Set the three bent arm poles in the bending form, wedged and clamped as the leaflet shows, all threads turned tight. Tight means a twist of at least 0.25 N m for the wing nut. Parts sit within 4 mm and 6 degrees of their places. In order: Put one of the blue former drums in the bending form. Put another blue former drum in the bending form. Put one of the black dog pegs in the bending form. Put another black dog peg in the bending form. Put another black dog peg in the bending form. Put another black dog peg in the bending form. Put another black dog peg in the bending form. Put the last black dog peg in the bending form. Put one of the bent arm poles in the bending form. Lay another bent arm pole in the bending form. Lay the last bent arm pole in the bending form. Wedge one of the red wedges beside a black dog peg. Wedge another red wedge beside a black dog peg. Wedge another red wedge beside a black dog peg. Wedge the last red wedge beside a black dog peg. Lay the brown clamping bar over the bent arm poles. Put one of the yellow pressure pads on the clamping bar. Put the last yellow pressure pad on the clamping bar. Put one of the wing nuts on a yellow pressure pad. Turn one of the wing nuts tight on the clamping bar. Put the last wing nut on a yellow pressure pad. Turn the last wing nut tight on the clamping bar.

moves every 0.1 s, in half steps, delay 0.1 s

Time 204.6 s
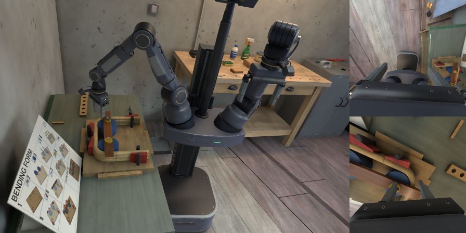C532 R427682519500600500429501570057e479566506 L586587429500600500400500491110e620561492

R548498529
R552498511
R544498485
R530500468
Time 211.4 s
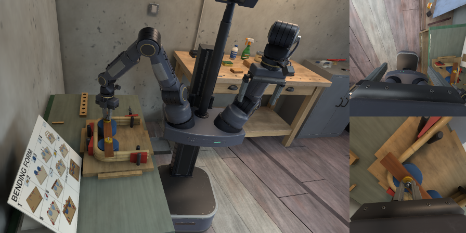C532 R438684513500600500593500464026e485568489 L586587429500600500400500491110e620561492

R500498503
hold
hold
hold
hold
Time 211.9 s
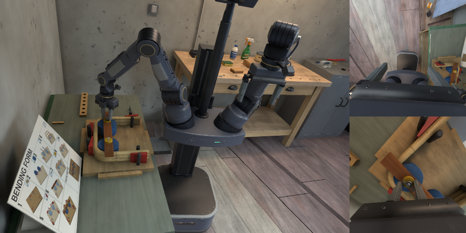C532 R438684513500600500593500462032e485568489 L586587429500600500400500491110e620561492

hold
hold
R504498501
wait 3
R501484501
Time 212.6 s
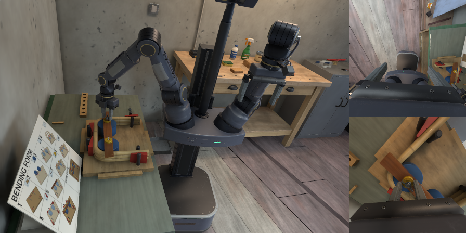C532 R438684513500600500593500462032e485568489 L586587429500600500400500491110e620561492

R503466506500498500500
R507446518500494500500
R511442537500490500500
R520466567500484500500
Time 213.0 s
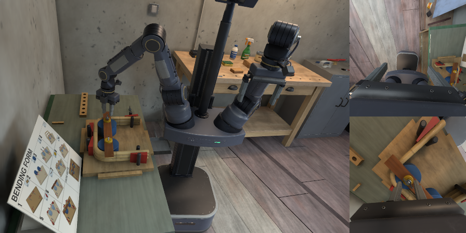C532 R439676515500600500594500465032e490564493 L586587429500600500400500491110e620561492

R527496591500478500500
R527516594500478500500e485494556
R522520582500480500500e473506524
R520522572500482500500e462518492
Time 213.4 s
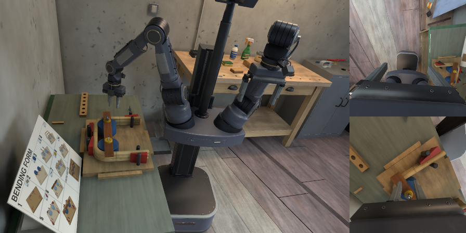C532 R444676532500600500598500479032e491560506 L586587429500600500400500491110e620561492

R523526578500480500500e445530478
R526530587501478501500e428544475
R526530595501478501500e417556483
R527532602500476500500e412558510
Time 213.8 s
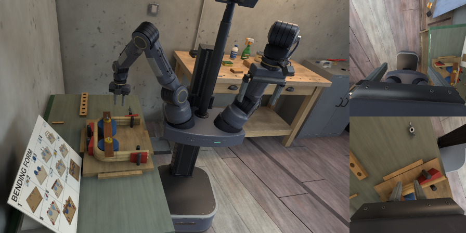C532 R448682548500600500600500493032e480566503 L586587429500600500400500491110e620561492

R530534605500474500500e420556541
R532536614500472500500e423556564
R532538616501470501500e430560577
R531540606501474501500
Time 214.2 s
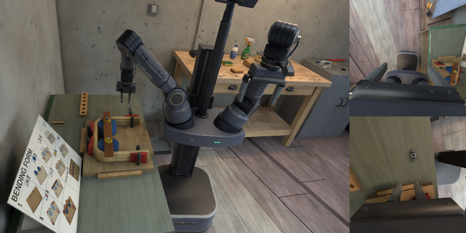C532 R454690570500600500599500512032e463578510 L586587429500600500400500491110e620561492

R527542588500478500500
R518544555500486500500
R508544526
R504534507
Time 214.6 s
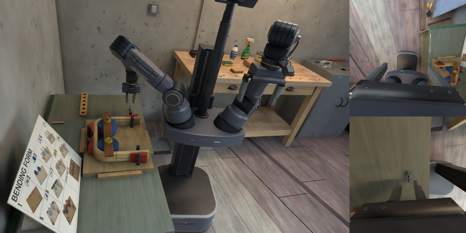C532 R459699586500600499597500525032e452590525 L586587429500600500400500491110e620562492

R503520503
hold
R500502500
hold
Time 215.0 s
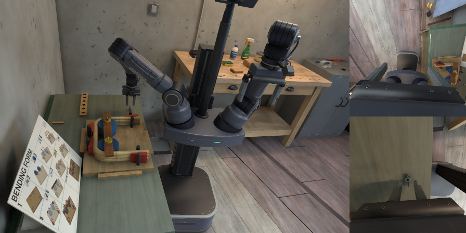C532 R459703586500600500597500525032e450594528 L586587429500600500400500491110e620562492

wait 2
R503500500
R503516500500498500500
R504534501
R504542501
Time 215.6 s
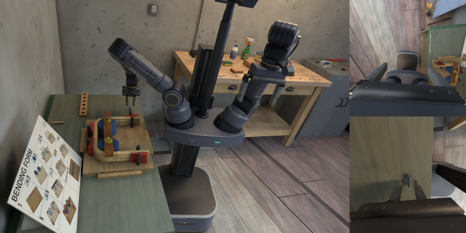C532 R459704586500600500597500526032e450594528 L586587429500600500400500491110e620562492

R503538500500500500468
R501524501
hold
hold
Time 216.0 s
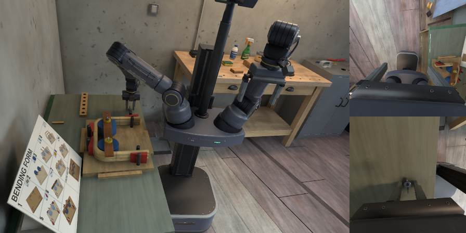C532 R459712586500600500597500526032e447600530 L586587429500600500400500491110e619562492

R500500500
hold
hold
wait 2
R501482499500498500500
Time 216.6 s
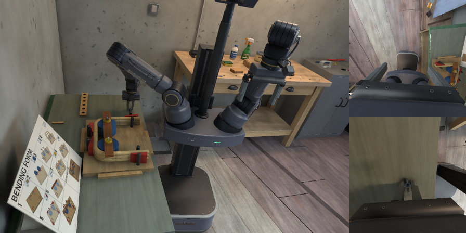C532 R459712586500600500597500526017e447600530 L586587429500600500400500491110e619562492

R501460496500496500500
R502430476500486500500
R499414450500474500500
R495426415500456500500
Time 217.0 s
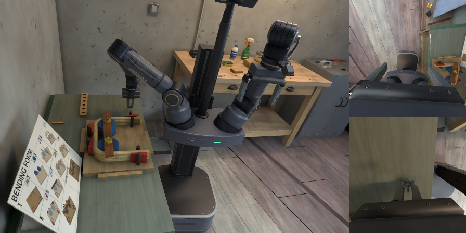C532 R459705584500600500595500531017e451593527 L586587429500600500400500491110e620562492

R493446387500440500500
R493462373499432499500
R492466371499432499500
R492468371499432499500
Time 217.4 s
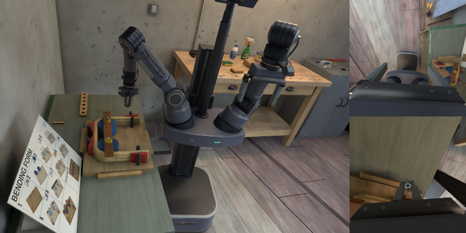C532 R457692562500600501576500565017e467574513 L586587429500600500400500491110e620562492

R493468370500432500500
R493468373500432500500
R493468370497430500500
R492468371497430500500
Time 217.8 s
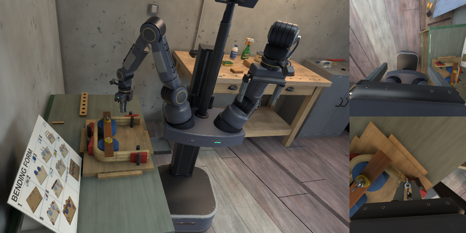C532 R455685531500600501531499595017e493558517 L586587429500600500400500491110e619562492

R492466371499430499500
R490464370500430500500
R493466373500432500500
R493466370500430500500
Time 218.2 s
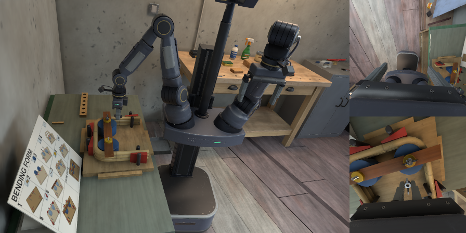C532 R453679507500600500487500599017e496557523 L586587429500600500400500491110e619562492

R493468373500432500500
R493474384499438499500
R494484402499448499500
R497508433497464500500
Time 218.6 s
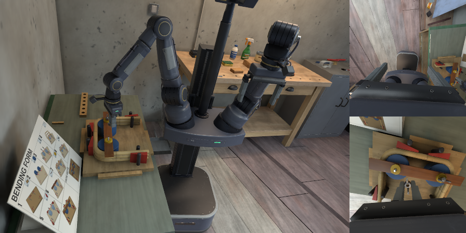C532 R451673481500600501443499582017e493558516 L586587429500600500400500491110e619562492

R499530467499480501500
R500534492
R501526501
R501512504
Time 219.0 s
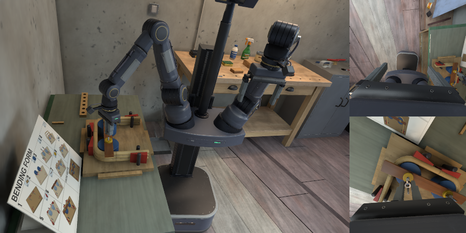C532 R450677471500600500428500570017e490561507 L586587429500600500400500491110e620561492

hold
hold
R500504503
R497510503
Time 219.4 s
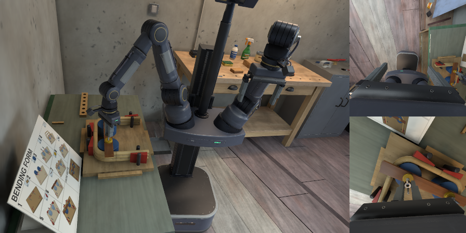C532 R450679471500600500429500570017e489561505 L586587429500600500400500491110e620561492

R497516503
R499518501
R501518501
R501516501
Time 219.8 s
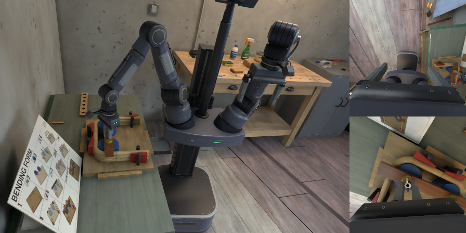C532 R449683471500600500429500570017e488562502 L586587429500600500400500491110e620561492

hold
R500504503
hold
hold
R500504503500500500539
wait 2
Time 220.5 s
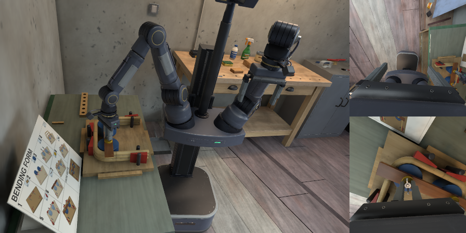C532 R449684471500600500429500570017e487563501 L586587429500600500400500491110e620561492

hold
hold
hold
R498492507
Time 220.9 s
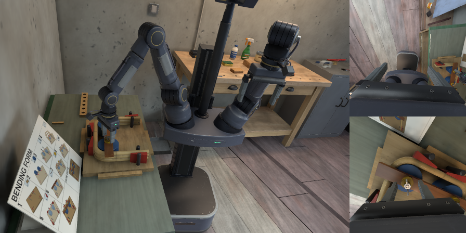C532 R449685471500600500429500570056e487563500 L586587429500600500400500491110e619562492

R490480515
R476478512
R463488497
R459498492
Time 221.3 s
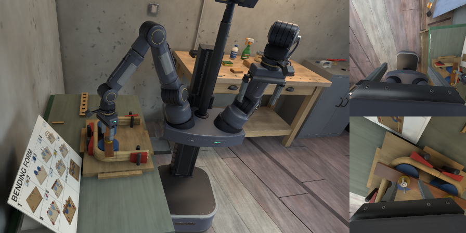C532 R446681473500600500429500570056e486563501 L586587429500600500400500491110e620561492

R456500504
R467498524
R481496541
R504498550
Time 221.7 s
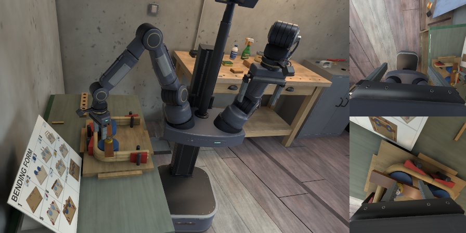C532 R438682474500600500429500570057e484565499 L586587429500600500400500491110e620561492

R525498551
R541498539
R552498522
R550498496
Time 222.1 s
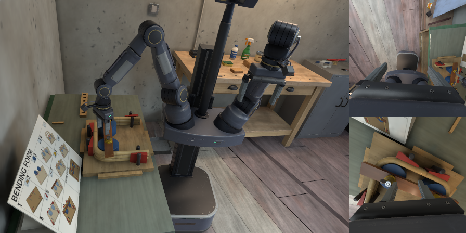C532 R442682483500600500429500570056e486562505 L586587429500600500400500491110e620561492

R540500475
R522500459
R503500452
R479498453
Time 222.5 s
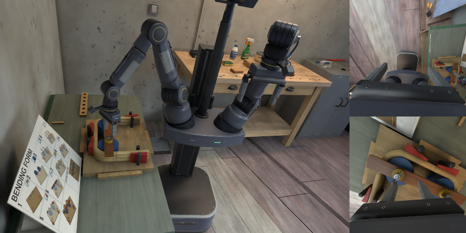C532 R449682479500600500429499570056e488561506 L586587429500600500400500491110e619562492

R461498466
R451498481
R452498505
R466498528
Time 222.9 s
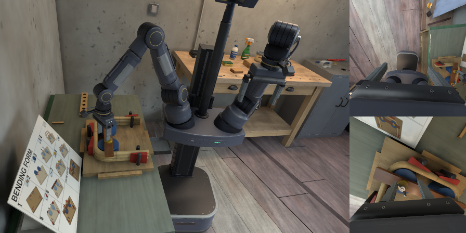C532 R442682471500600501429500570057e485564500 L586587429500600500400500491110e619562492

R481498544
R504498552
R525498551
R542498537
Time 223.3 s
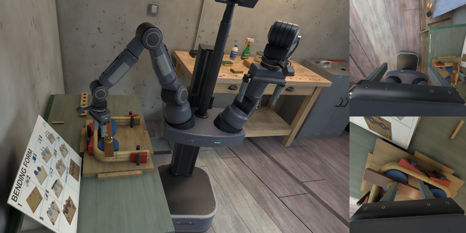C532 R438682478500600500429500570057e484564502 L586587429500600500400500491110e620561492

R552498522
R550498499
R538500476
R522500459
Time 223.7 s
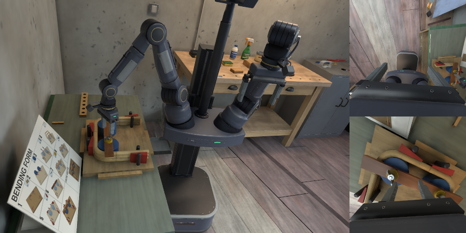C532 R446682483499600500429500571056e488561507 L586587429500600500400500491110e620561492

R503500452
R481498454
R461498463
R449498482
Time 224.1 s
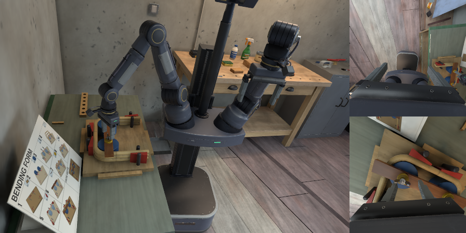C532 R447682474500600501429500570056e487562503 L586587429500600500400500491110e619562492

R450498506
R464498529
R481498544
R504498552
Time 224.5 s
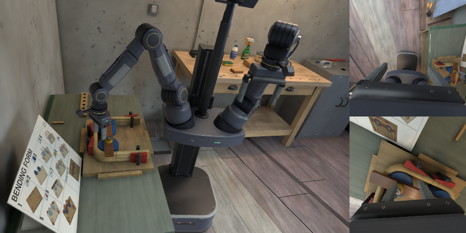C532 R438682474501600500429500570057e484565500 L586587429500600500400500491110e620561492

R525498551
R543498539
R552498522
R548500498
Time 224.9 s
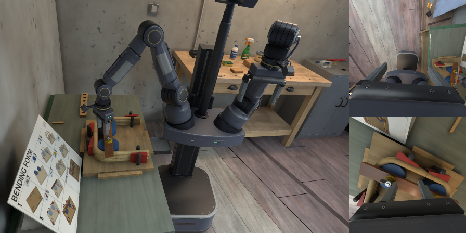C532 R442682483500600500429500570056e486562505 L586587429500600500400500491110e620561492

R537500475
R522500459
R503500452
R481498454
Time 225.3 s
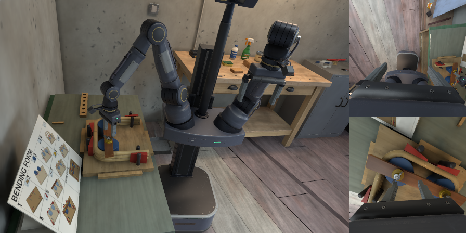C532 R449682479500600500429500570056e488561506 L586587429500600500400500491110e619562492

R461498463
R451498481
R452498505
R464498529
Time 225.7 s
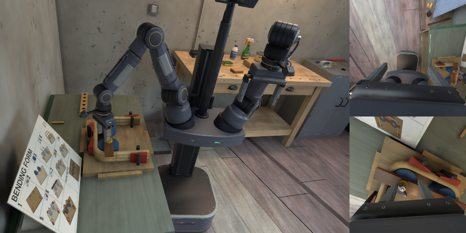C532 R442683471500600501429500570057e485564500 L586587429500600500400500491110e619562492

R481498544
R502498551
R525498551
R542498540
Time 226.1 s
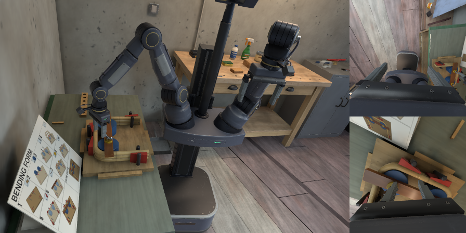C532 R438683478500600500429500570057e484564502 L586587429500600500400500491110e620561492

R552498522
R547498496
R540500475
R519500462
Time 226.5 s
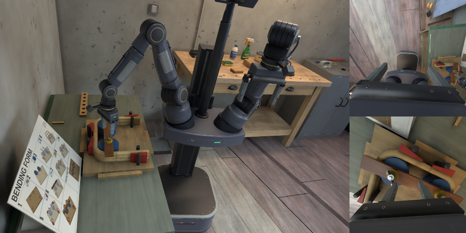C532 R447683483500600500429500570056e487561507 L586587429500600500400500491110e620561492

R496500456
R483498466
R489498480
hold
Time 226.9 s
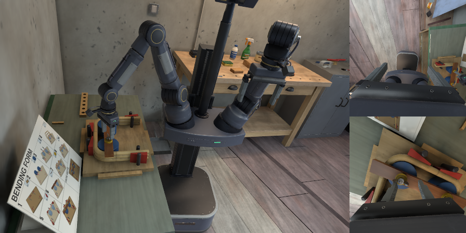C532 R447683475500600501429500570056e486563504 L586587429500600500400500491110e619562492

hold
hold
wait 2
R497496503
hold
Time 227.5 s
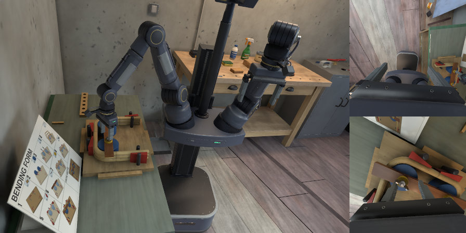C532 R447683474500600500429500570056e486563503 L586587429500600500400500491110e620561492

hold
R500498503
hold
R501498501500500500467
R506502497
R511506492499500501500
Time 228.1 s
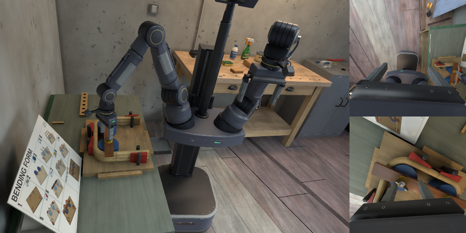C532 R446683474500600500429500570057e486563503 L586587429500600500400500491110e619561492

R516508490
R513510493
R507512499500502500475
hold
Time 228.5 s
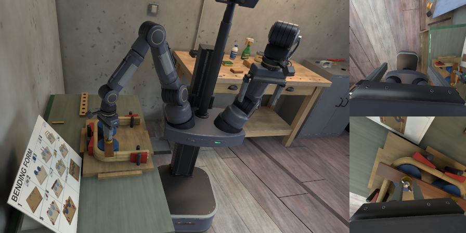C532 R449683472500600499429500570023e486563503 L586587429500600500400500491110e620561492

R500512506503500500500
hold
R501512504500514500500
R501512504500540500500
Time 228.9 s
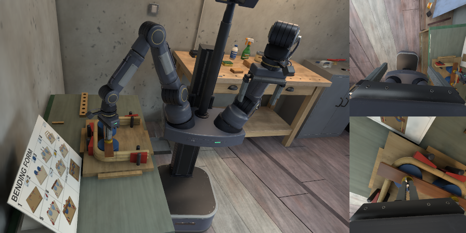C532 R449683471500600500429500570007e487563502 L586587429500600500400500491110e619561492

R501512504500564500500
R501512504501580499500
R501512504500588500500
R501512504500590500500
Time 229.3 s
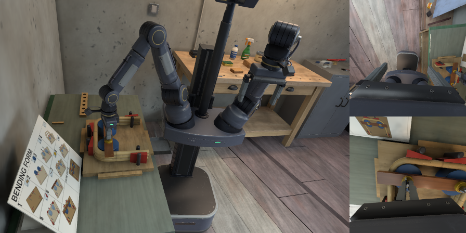C532 R449683471500600500462500592007e487563501 L586587429500600500400500491110e619562492

R501512504500594500500
R501512504500594500500
R501512504500594500500
R500512503500594500500
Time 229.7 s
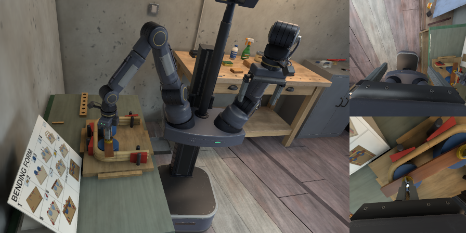C532 R449683471500600500533500595007e489563498 L586587429500600500400500491110e619562492

R501512501500592500500
R501512501500594500500
R501512501500592500500
R501512501500594500500e515506463
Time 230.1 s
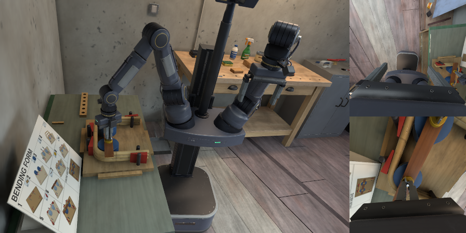C532 R449683472500600500578500563007e491563496 L586587429500600500400500491110e619562492

R501512501500594500500
R501512501500594500500
R500510500500588500500
R500510500500582500500
